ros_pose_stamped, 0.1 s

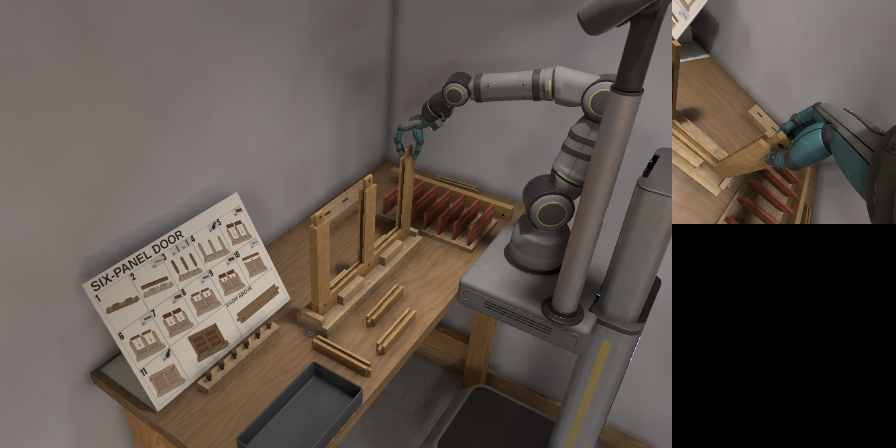R 416 33 295, 0 2 -100, 100 4 0, 22, tips 13 21 105, 18 56 106, 3 56 105. Base. Camera -220 1212 979, 49 -67 -56, -81 -59 0
pose: {position: {x: 0.4157, y: 0.0333, z: 0.2951}, orientation: {x: -0.694, y: -0.720, z: -0.008, w: 0.007}}
gripper: {position: 0.0220}
thumb: {thumb_x: 0.0129, thumb_y: 0.0211, thumb_z: 0.1054}
index: {index_x: 0.0182, index_y: 0.0558, index_z: 0.1058}
middle: {middle_x: 0.0034, middle_y: 0.0557, middle_z: 0.1049}
base: {forward: 0.0000, left: 0.0000, turn_left: 0.000}

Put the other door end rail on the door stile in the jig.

pose: {position: {x: 0.4163, y: 0.0337, z: 0.3250}, orientation: {x: -0.694, y: -0.720, z: -0.007, w: 0.007}}
gripper: {position: 0.0351}
thumb: {thumb_x: 0.0129, thumb_y: 0.0141, thumb_z: 0.1044}
index: {index_x: 0.0182, index_y: 0.0637, index_z: 0.1048}
middle: {middle_x: 0.0034, middle_y: 0.0637, middle_z: 0.1049}
base: {forward: 0.0000, left: -0.0002, turn_left: 0.000}
